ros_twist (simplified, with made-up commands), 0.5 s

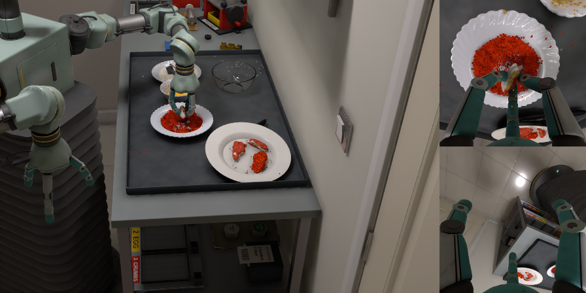R 417 -320 229, 0 0 -100, -50 86 0, 142, tips 0 -82 147, 71 41 147, -71 41 147. L 369 357 62, 0 0 -100, -6 100 0, 15, tips 0 14 147, 15 -9 149, -13 -7 148. Base. Camera 1189 -1067 1108, -35 73 -59, 89 46 3

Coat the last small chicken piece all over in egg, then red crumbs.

right_twist: {linear: {x: -0.001, y: 0.001, z: 0.001}, angular: {x: 0.00, y: 0.00, z: 0.00}}
right_gripper: {position: 0.142}
right_thumb: {thumb_x: 0.000, thumb_y: 0.000, thumb_z: 0.000}
right_index: {index_x: 0.000, index_y: 0.000, index_z: 0.000}
right_middle: {middle_x: 0.000, middle_y: 0.000, middle_z: 0.000}
left_twist: {linear: {x: -0.136, y: 0.171, z: 0.020}, angular: {x: 0.00, y: 0.00, z: -0.30}}
left_gripper: {position: 0.000}
left_thumb: {thumb_x: 0.000, thumb_y: 0.000, thumb_z: 0.000}
left_index: {index_x: 0.000, index_y: 0.000, index_z: 0.000}
left_middle: {middle_x: 0.000, middle_y: 0.000, middle_z: 0.000}
cmd_vel: {linear: {x: 0.000, y: 0.000}, angular: {z: 0.000}}
